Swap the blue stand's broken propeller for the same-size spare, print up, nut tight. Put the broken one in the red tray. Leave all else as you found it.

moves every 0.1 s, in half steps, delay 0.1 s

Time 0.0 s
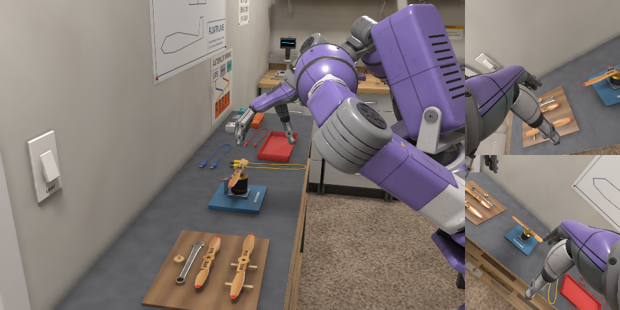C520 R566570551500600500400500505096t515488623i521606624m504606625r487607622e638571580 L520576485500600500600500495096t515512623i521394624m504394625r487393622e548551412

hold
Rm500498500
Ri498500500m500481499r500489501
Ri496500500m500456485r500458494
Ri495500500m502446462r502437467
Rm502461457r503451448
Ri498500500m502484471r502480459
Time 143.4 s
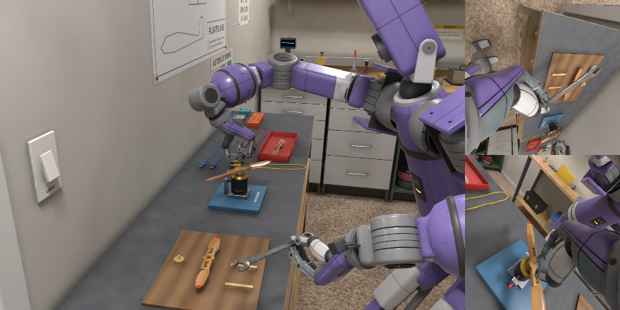C520 R507613544500600499599500515002t518534606i519557608m506545563r490542556e538552580 L531608424446500584500400500000t516460624i524446625m506447624r490462558e628561369

hold
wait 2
R500504500
R500508498
R500510498
R500510500
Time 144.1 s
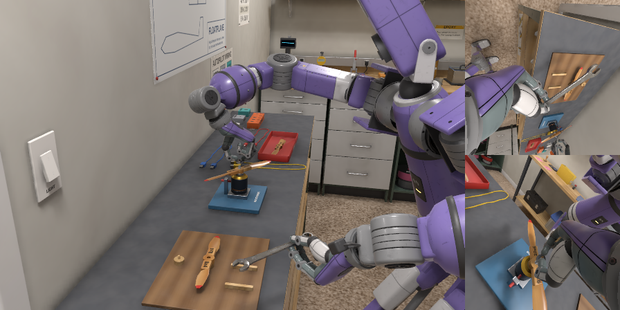C520 R507614544500600500599500515002t518534606i519557608m506545563r490542556e538553580 L531608424446500584500400500000t516460624i524446625m506447624r490462558e628561369

R500510500
R500510500
R500508500
R500508500
R500508500
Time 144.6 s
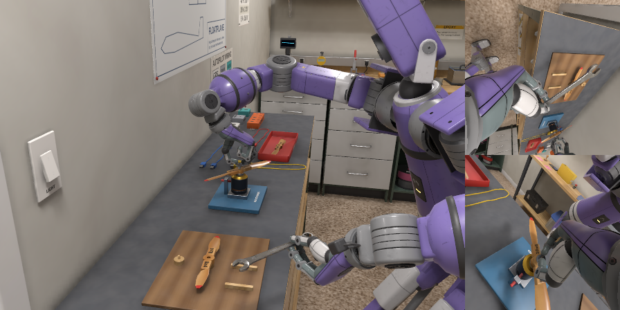C520 R507617544500600500599500515002t518534606i519557608m506545563r490542556e538554580 L531608424446500584500400500000t516460624i524446625m506447624r490462558e628561369

R500508500
R500500500
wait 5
R498500500500498502500t500503499r500501500
R498500498502494502500t500501499i500498499
R498502498502488500500t500499500i500501500r500499500
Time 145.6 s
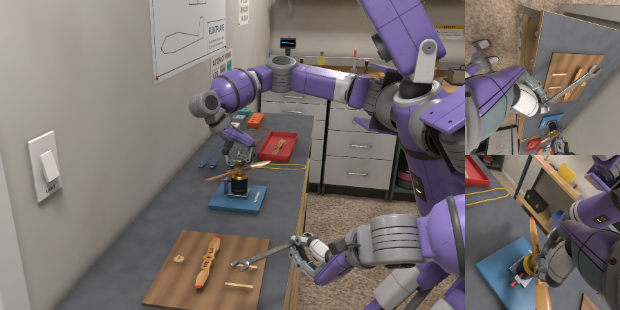C520 R507617544500600500599500516002t518534606i519558608m506545563r490542556e538555580 L531608424446500584500400500000t516460624i524446625m506447624r490462558e628561369

R496502499500482500500t500498500r500499500
R498502500500474500500t500497500i500502500
R500504500500468500500t500497500i500502500
R500504500500468500500i500503500
R500502500500470500500
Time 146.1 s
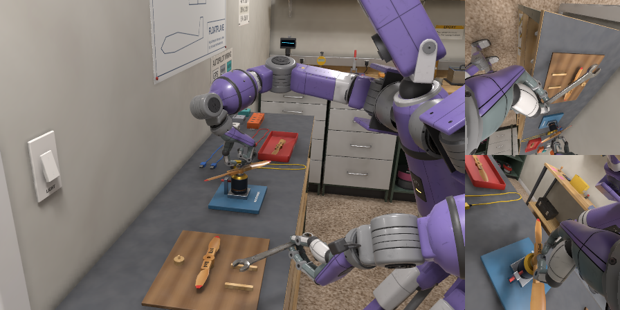C520 R506618544500600500594500534007t518531606i519560608m506545563r490542556e537555578 L531608424446500584500400500000t516460624i524446625m506447624r490462558e628561369

R500502500500478500500i500502500
R500502500500484500500m500499503r500499503e499494496
Ri499501500m500499506r500499505
Rm500499507r500499505
Rt499500500m500500506r500499506
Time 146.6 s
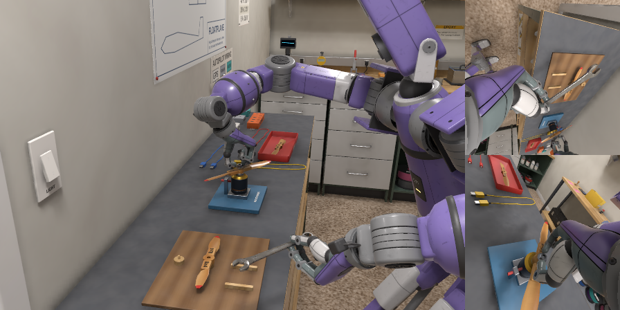C520 R506618544499600500586500551008t518530606i519563608m506544567r490541559e536554577 L531607424446500584500400500000t516460624i524446625m506447624r490462558e628560369

Rm500500504r500499505
Rt499503500i500497500m500500503r500500504
Rt500505500i500495500
R502500500i500495500
Ri500500499
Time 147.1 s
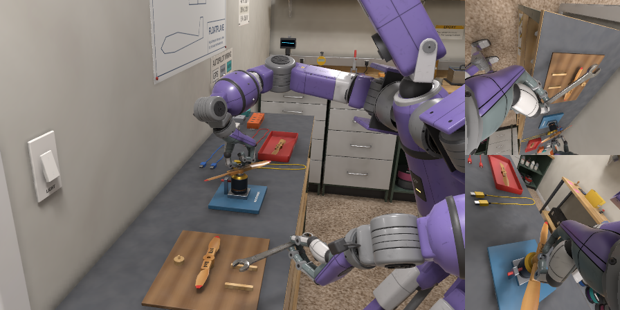C520 R506618544500600500586500551005t517533606i518562608m506543573r490540566e536554577 L531608424446500584500400500000t516460624i524446625m506447624r490462558e628560369

R500500500t500499499i500498498
Rt500501498i501496497m500500499r500500498
Ri501495498m500500497r500500497
R500500500500504500500t501503499i501495499m500500497r500500497
R500500500500512500500m500500497r500500497
R500502500500528500500t501504499i501495499m500500497r500500497
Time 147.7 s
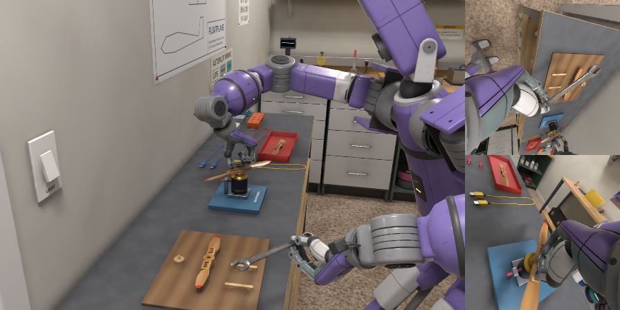C520 R507618544500600500587500550003t518534605i519559607m506543571r490540563e536554578 L531608424446500584500400500000t516460624i524446625m506447624r490462558e628560369

R500502500500546500500t501506498i501494498m500500497r500500497
R498502498500570500500t501507497i501493497m500500497r500501497e508508517
R498502498500590500500t501508497m500500497
R496502501500606500500i501493497m500500497r500501498e523504542
R496502501498612500500
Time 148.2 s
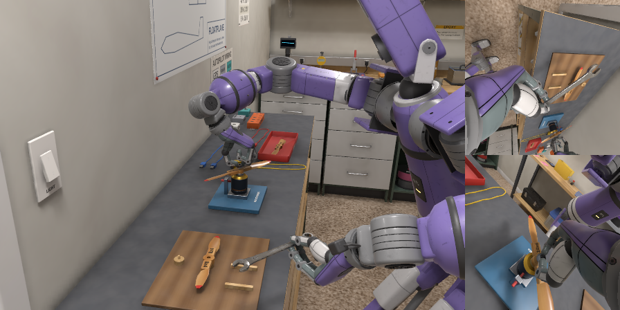C520 R506618544499600501600501502002t517534606i519558608m506543566r490541558e538556581 L531608424446500584500400500000t516460624i524446625m506447624r490462558e628561369

R496502501498612500500m500501498r500501498
R496504501498616500500e559502575
R497504503498616500500
R497502503500616500500
R497502505500616500500e581504570
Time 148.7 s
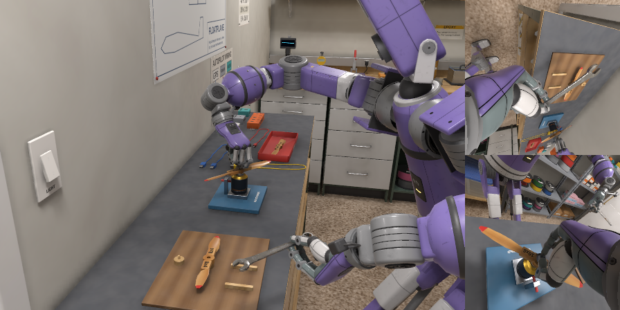C520 R506618544500600501552501415002t517534606i519558608m506544563r490542556e551557598 L531608424446500584500400500000t516460624i524446625m506447624r490462558e628561369

R497504505498616502500
R499502504498602502500
R498502502498590502500
R500502502498584502500
R500502502498584500500
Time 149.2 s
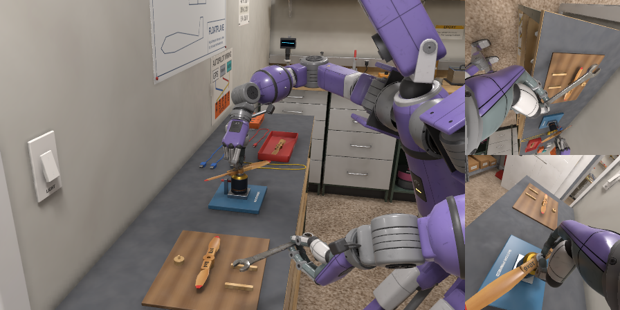C520 R505618545500600501459501409002t518535606i519558608m506544563r490542556e570558612 L531608424446500584500400500000t516460624i524446625m506447624r490462558e628561369

R500504502498584500500
R500504502498582500500e505512503 Le500498500
R502502502500586500500
R502502502500594500500
R502504500500602502500
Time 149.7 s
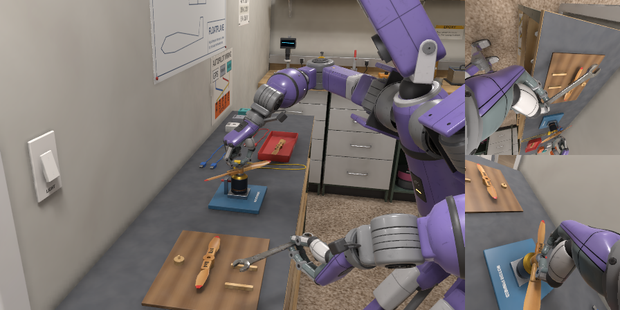C520 R506618545500600500407500464002t517535606i519558608m506544563r490542556e574560614 L531608424446500584500400500000t516460624i524446625m506447624r490462558e628560369

R502504500500612502500
R500504500502614500500
R500504500502616500500e400478417
R500502498502614500500
R502504498502614498500e424476414
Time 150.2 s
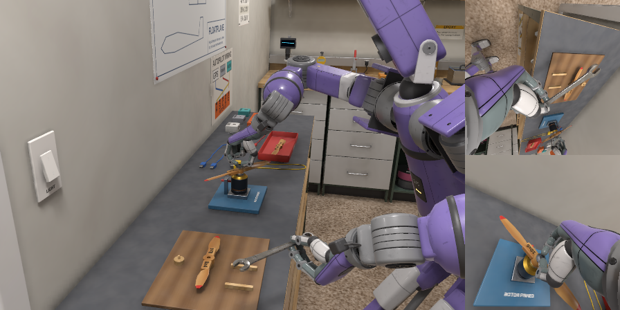C520 R506618546499600499419500559002t517534606i519558608m506544563r490542556e554556601 L531607424446500584500400500000t516460624i524446625m506447624r490462558e628560369

R502504498502606498500e441462419 Le500502500
R500504498502592498500e460456429
R500502498502570498500t503507497i501493495m500501499r500501500e474464446
R498502498502546500500
R498502500502524500500
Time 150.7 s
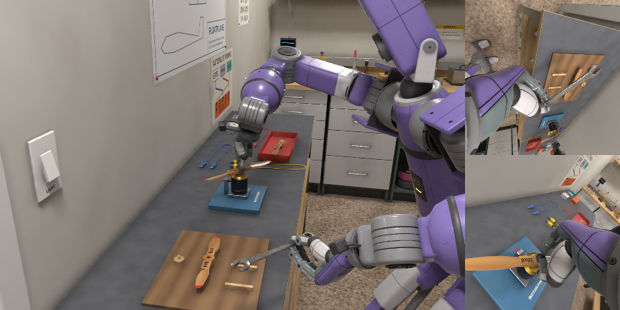C520 R507618545499600500493500600002t516534606i519558608m506545563r490543556e540548583 L531608424446500584500400500000t516460624i524446625m506447624r490462558e628560369

hold
hold
R498500500500500500500
hold
hold
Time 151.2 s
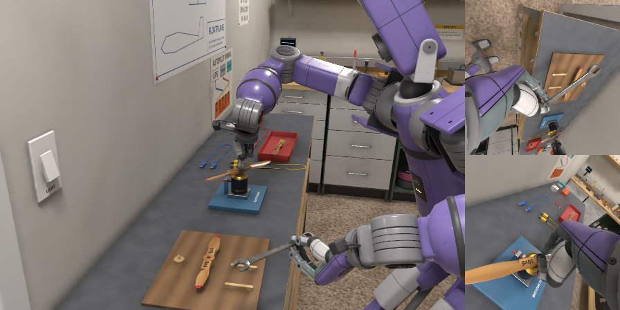C520 R507618545498600500504500600002t517534606i518558608m506545563r490543556e539548581 L531608424446500584500400500000t516460624i524446625m506447624r490462558e628560369

hold
R498502500500492498500t503506498i501494497
R498502500501484496500t501503499i500497498
R498502500502466498500t500499500i500501500
R496502501500446498500
